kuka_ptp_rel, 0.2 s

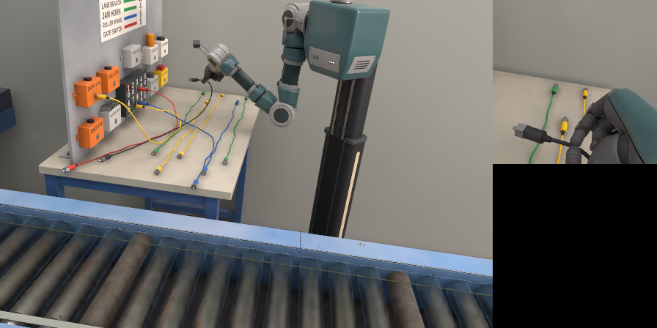R joints -1 -1 53 127 -46 -93 84, 190 -554 987, 17 -47 -87, -81 -56 14, 0, tips 18 37 107, 19 51 108, 7 45 63, -10 42 56, -22 42 51. Torso joints 804. Base. Camera 1139 989 1486, -56 -71 -43, -81 58 9

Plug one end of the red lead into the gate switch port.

PTP_REL {A1 -4.26, A2 -0.38, A3 -0.81, A4 -0.24, A5 0.03, A6 -3.28, A7 10.16}
